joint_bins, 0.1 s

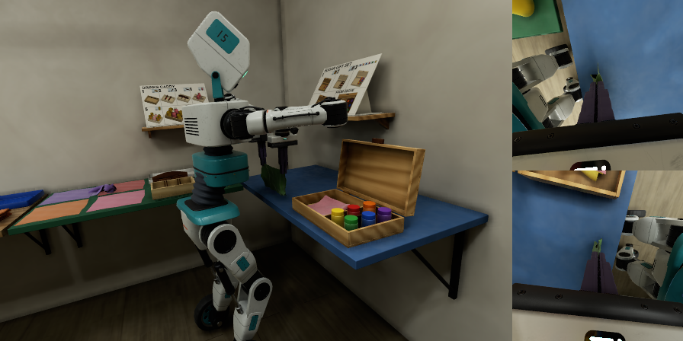R joints 94 45 -89 137 -86 88 11, 294 -131 940, 1 5 -100, -99 15 0, 2. L joints 112 32 -109 126 -78 71 -9, 327 88 940, 0 -5 -100, 99 -14 0, 2. Torso joints 353. Base. Camera -408 -1080 1234, 49 84 -23, 85 -52 -8

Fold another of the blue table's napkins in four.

128 129 129 130 129 128 129 1 128 126 129 129 128 128 130 2 128 128 128 128
